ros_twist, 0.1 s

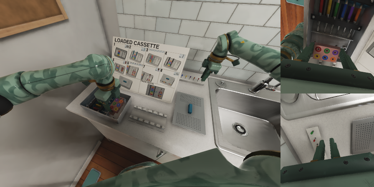R 487 -501 83, -1 0 -100, -85 52 1, 16. L 426 54 78, 0 1 -100, 82 -58 -1, 71. Base. Head -13 50. Camera 139 -18 467, 63 -14 -77, -22 -97 0

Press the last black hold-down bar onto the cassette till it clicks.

right_twist: {linear: {x: 0.078, y: -0.106, z: -0.007}, angular: {x: 0.00, y: 0.00, z: 0.00}}
right_gripper: {position: 0.016}
left_twist: {linear: {x: 0.000, y: 0.000, z: 0.000}, angular: {x: 0.00, y: 0.00, z: 0.00}}
left_gripper: {position: 0.060}
cmd_vel: {linear: {x: 0.000, y: 0.000}, angular: {z: 0.00}}
head: {pan: 0.00, tilt: 0.00}
